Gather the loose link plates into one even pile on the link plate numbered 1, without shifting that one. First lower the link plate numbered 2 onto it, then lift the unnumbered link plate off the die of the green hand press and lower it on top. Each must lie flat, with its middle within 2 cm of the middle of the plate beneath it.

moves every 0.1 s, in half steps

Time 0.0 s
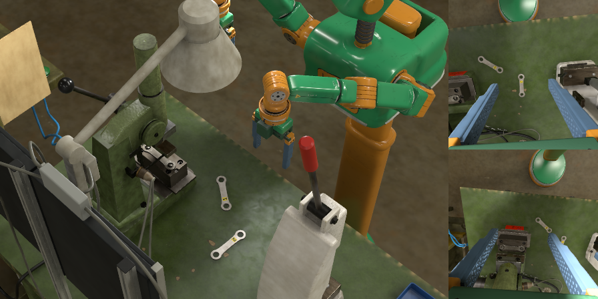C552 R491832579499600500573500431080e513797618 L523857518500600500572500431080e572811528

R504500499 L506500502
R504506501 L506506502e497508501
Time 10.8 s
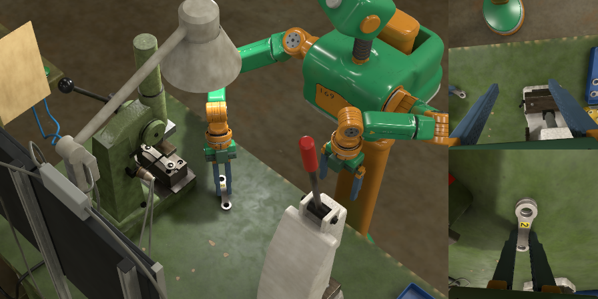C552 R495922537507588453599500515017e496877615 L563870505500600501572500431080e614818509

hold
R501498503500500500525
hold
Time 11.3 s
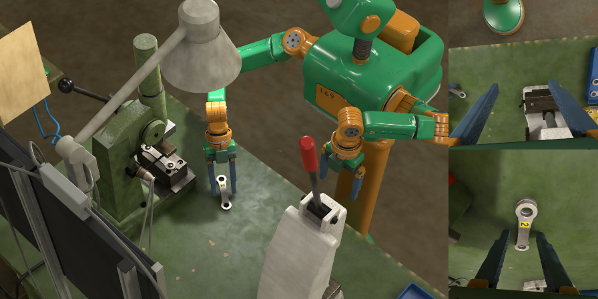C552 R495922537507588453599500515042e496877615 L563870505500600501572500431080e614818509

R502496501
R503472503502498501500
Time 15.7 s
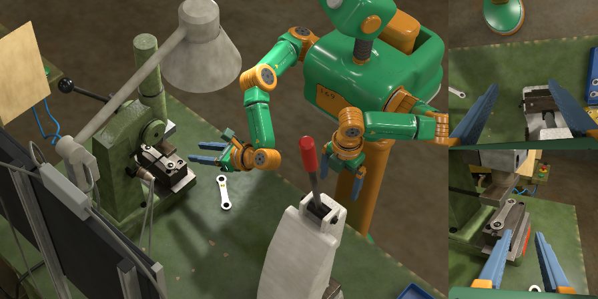C552 R475890547425547546552499585037e517843568 L564870505500600501572500431080e614818509

R428510474497496501500
R430512488
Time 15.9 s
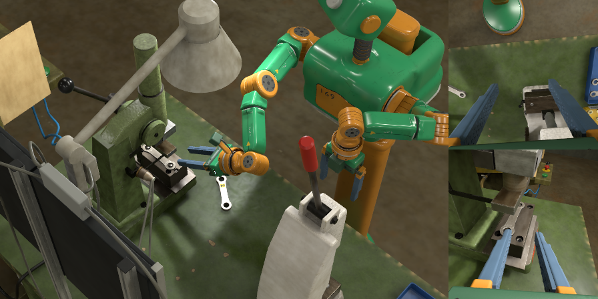C552 R467891544425547546552499585037e519848566 L563870505500600501572500431080e614818509

R441514504
R452516517e481530510 Le498500499
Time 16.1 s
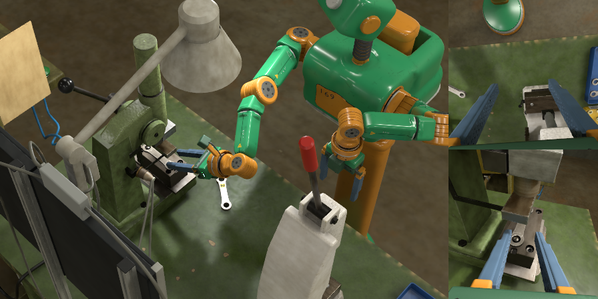C552 R461892544425547546552500586037e518852566 L563870505500600501572500431080e614818509

R460516522
R472516520
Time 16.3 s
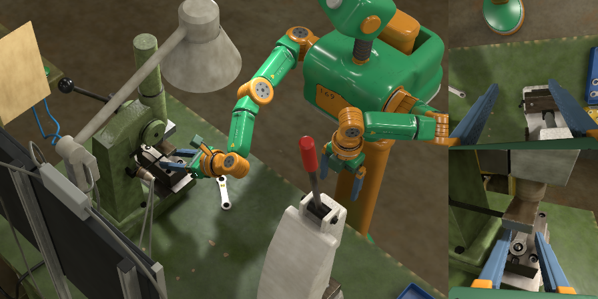C552 R457894546424547545551500586037e515854568 L564870505500600501572500431080e614818509

R485514512
R495508507
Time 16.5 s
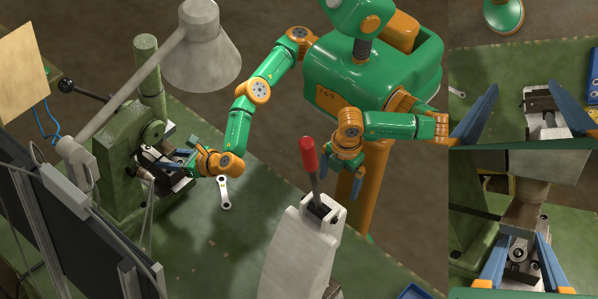C552 R454896547424547545551500586037e514855568 L563870505500600501572500431080e614818509

hold
hold
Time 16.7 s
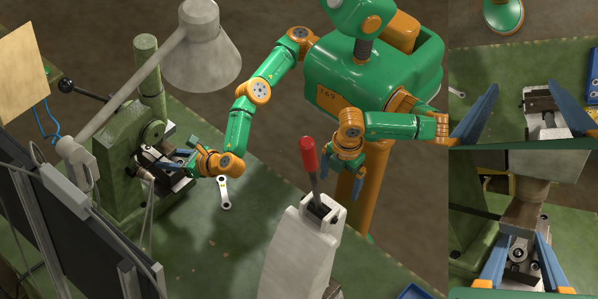C552 R454896547424547545551500586037e514855568 L564870505500600501572500431080e614818509

hold
R501504504498500499463
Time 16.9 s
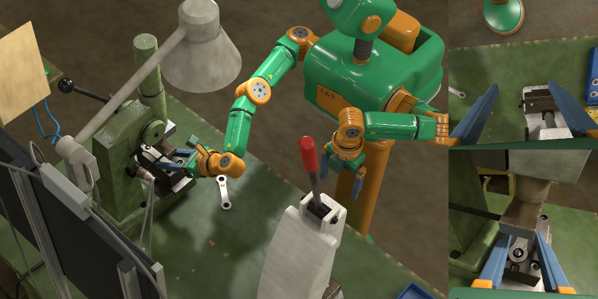C552 R454896547424547545551500586037e514855568 L564870505500600501572500431080e614818509

hold
hold
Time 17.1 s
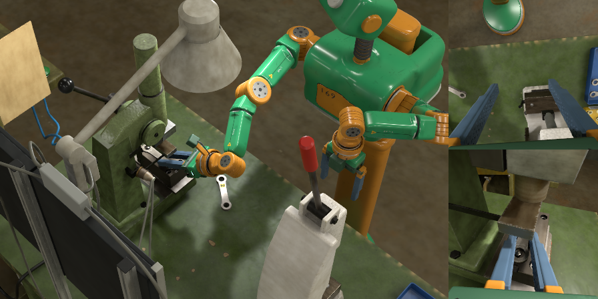C552 R455895547424547545551501586019e514855568 L564870505500600501572500431080e614818509

R499504504
hold
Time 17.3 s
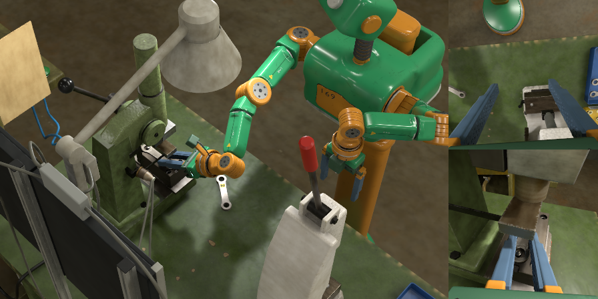C552 R455896547424547545552501586019e514855568 L564871504500600501572500431080e614818509

hold
R499498504502498501500
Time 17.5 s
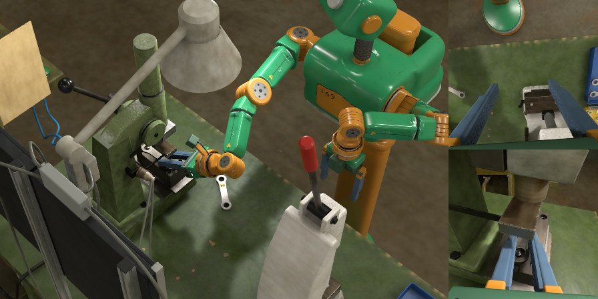C552 R455896547424547545552501586019e515855568 L564870505500600501572500431080e614818509

R499490504503498503500
R499484504502498505500
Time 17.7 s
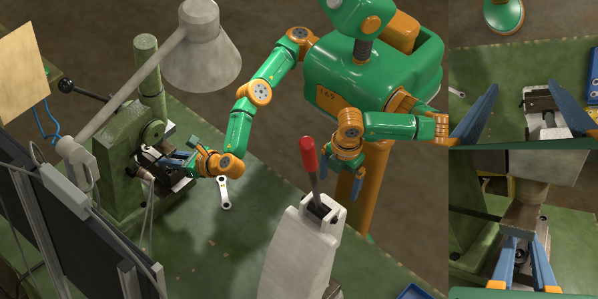C552 R454894548424545546552500586018e515855568 L563870505500600501572500431080e614818509

R501482504502496505500
R503486503502498505500
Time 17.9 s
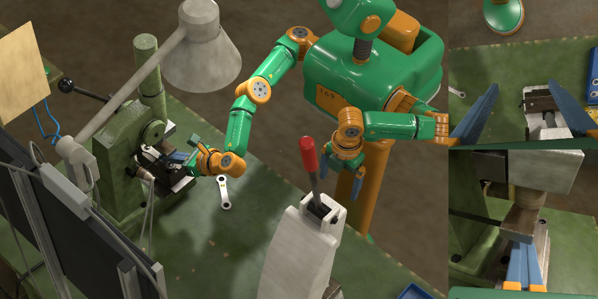C552 R454893548422543546551500586000e515854568 L563870505500600501572500431080e614818509

R505490504
hold
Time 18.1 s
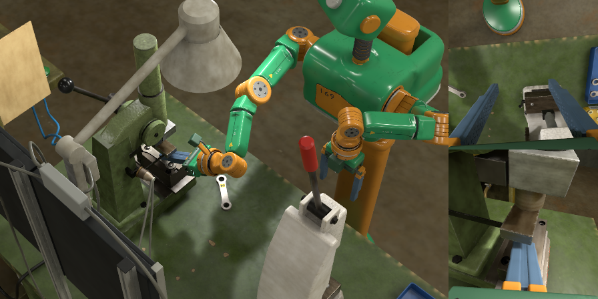C552 R455892547422542546551500586000e515854568 L563870505500600501572500431080e614818509

hold
R502500505500500500540
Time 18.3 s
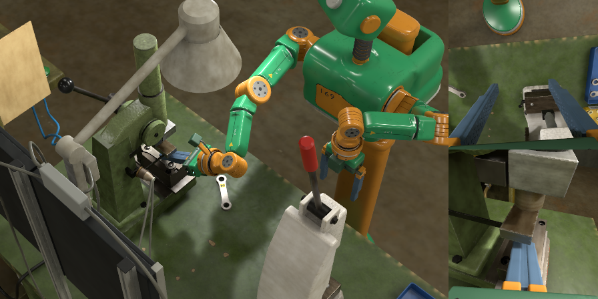C552 R455892547422542546551500586000e515854568 L563870505500600501572500431080e614818509

R502500505500500500540
R501500504500500500540
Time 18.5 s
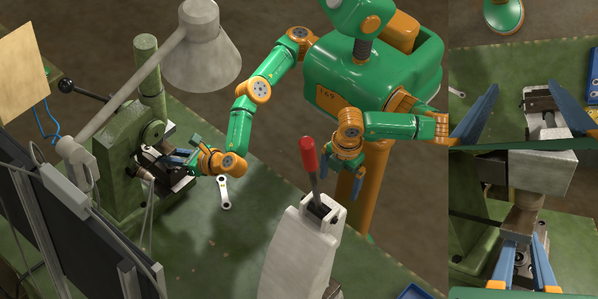C552 R455892547422542546551500586029e515854568 L563870505500600501572500431080e614818509

R501498504500500500529
hold
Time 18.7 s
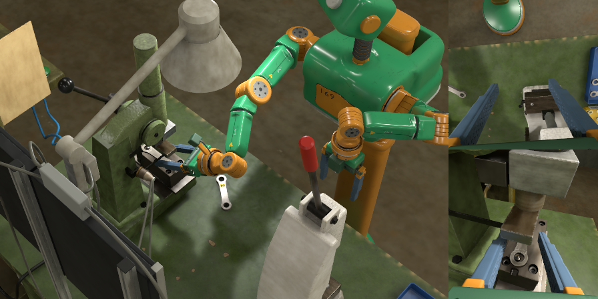C552 R455892547422542546551500586048e515854568 L563870505500600501572500431080e614818509

R502500505
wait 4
R502498505
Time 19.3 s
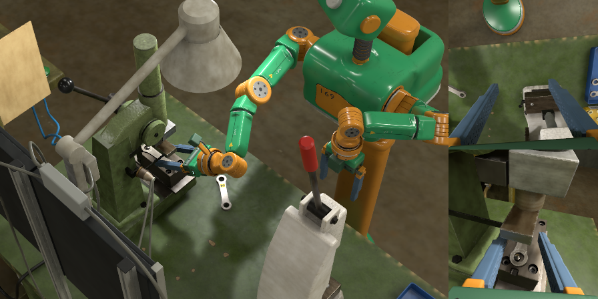C552 R455892547422542546551500586048e515854568 L563870505500600501572500431080e614818509

R504498506
hold
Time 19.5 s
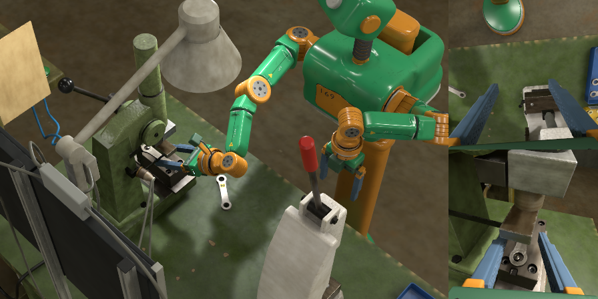C552 R455892548422542546551500586048e515853568 L563870505500600501572500431080e614818509

hold
R504500499498496495500
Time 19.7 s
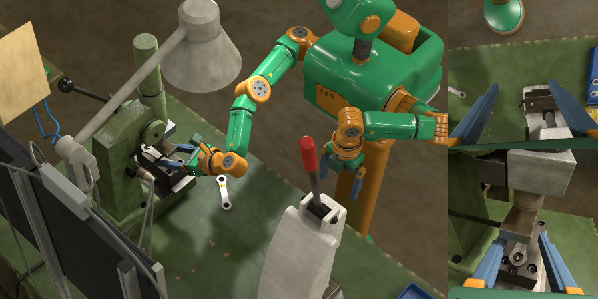C552 R455892547422542546551500586048e514853568 L563870505500600501572500431080e614818509

R510502495493490489496
R516502491490486486500
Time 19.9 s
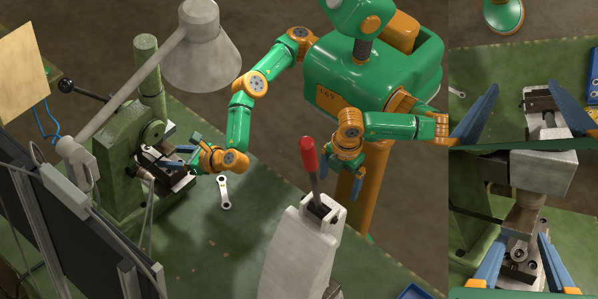C552 R456892546422547541546500589044e512851570 L563870505500600501572500431080e614818509

R519504490490484481497
R516508491493486483500
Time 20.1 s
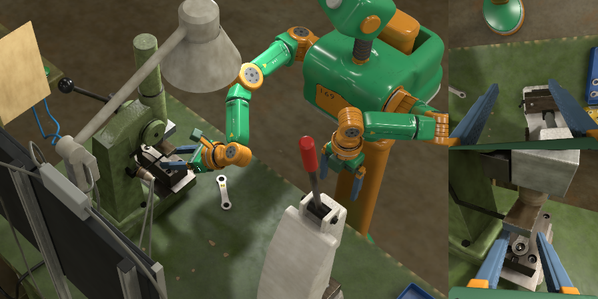C552 R458892544423554534541500591042e510847573 L563870505500600501572500431080e614818509

R511512493496490488500
R507516498496496494500
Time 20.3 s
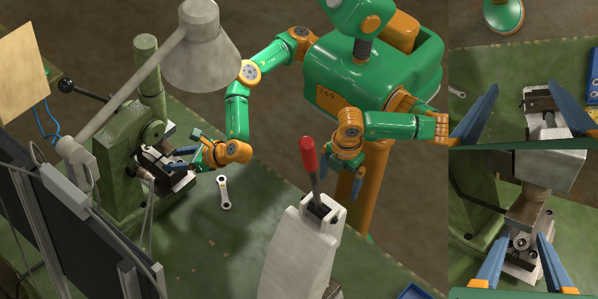C552 R459894544424557531538500592042e508846574 L563870505500600501572500431080e614818509

R504516501
hold
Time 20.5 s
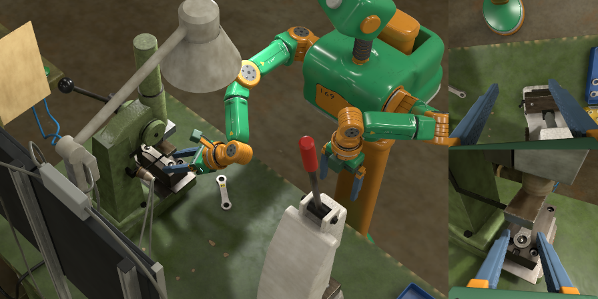C552 R459896543424557531538501592042e508847574 L563870505500600501572500431080e614818509

R501502504
hold
hold
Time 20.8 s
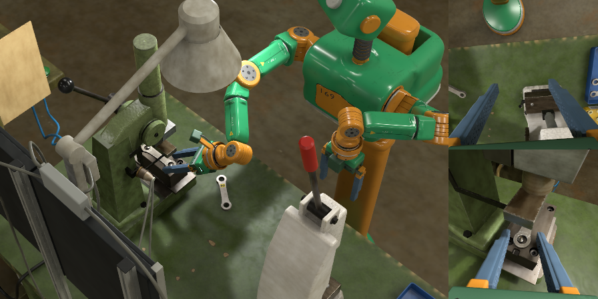C552 R459896544424557531538501592042e508847574 L563870505500600501572500431080e614818509

R499500502
R500500500500500500460
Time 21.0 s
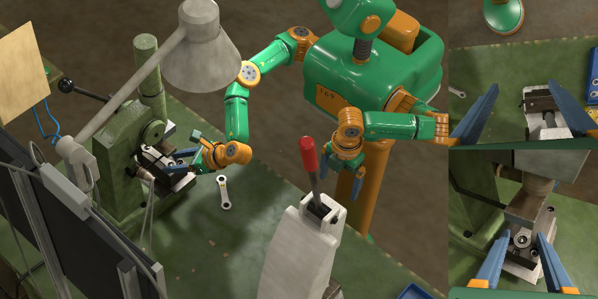C552 R459896543424557531538501592042e508847574 L563870505500600501572500431080e614818509

R500500500500500500460
R502500501500500500460
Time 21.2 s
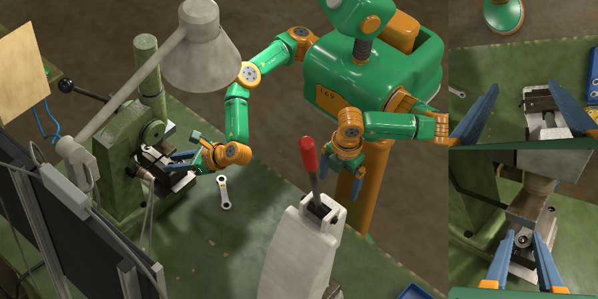C552 R459896543424557531539500592028e508847574 L563870505500600501572500431080e614818509

hold
R501498503
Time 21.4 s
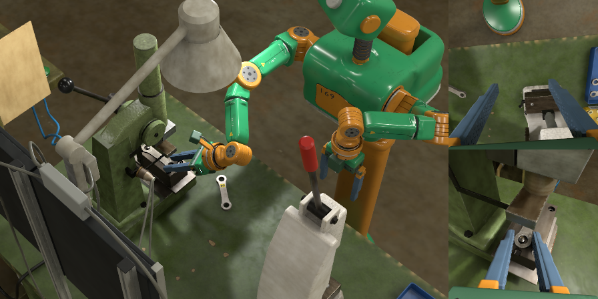C552 R459896543424557531539500592028e509847574 L563870505500600501572500431080e614818509

R501494504496500494500
R501490504493500491500
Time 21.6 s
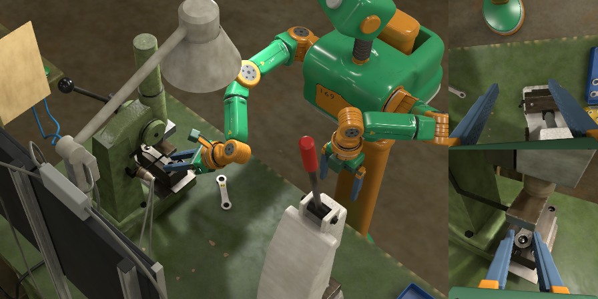C552 R459895543426560530539501592028e508846574 L563870505500600501572500431080e614818509

R501488504491498490500
R501488504491496490500
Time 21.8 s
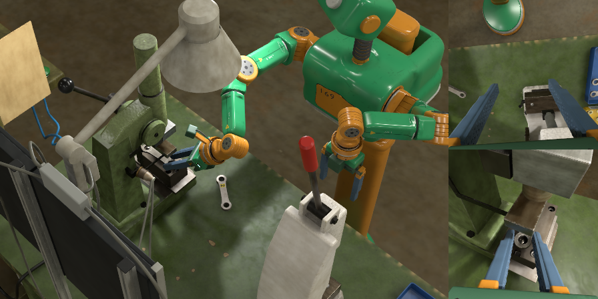C552 R459894543428564527538503592028e507845576 L563870505500600501572500431080e614818509

R503492510494490494500
R506496513499482497500
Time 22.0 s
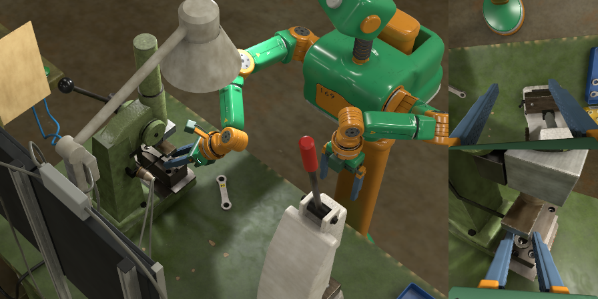C552 R459893544428566523533504594028e504843580 L564870505500600501572500431080e614818509

R509498516500476500500
R510500519500474500500
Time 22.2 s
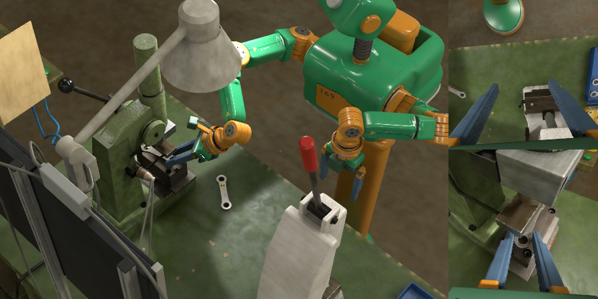C552 R460893545426566515524505597028e502840584 L563870505500600501572500431080e614818509

R510500520502476501500
R508502518504480501500
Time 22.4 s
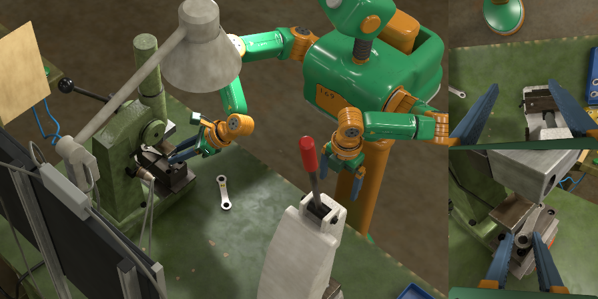C552 R461893547425565509515504599028e499839590 L563870505500600501572500431080e614818509

R507508511504486506500e497496509
R506510506507494511500
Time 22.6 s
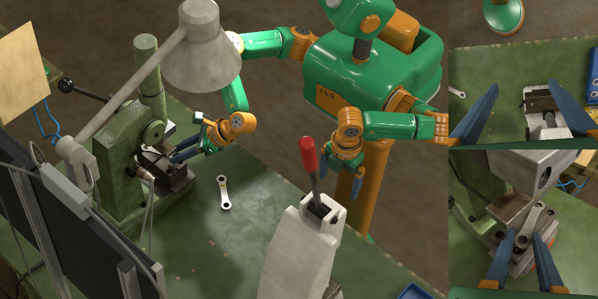C552 R462894548423563507511503599028e498838591 L563870505500600501572500431080e614818509

R503510503506498513500
R504508501504500512500
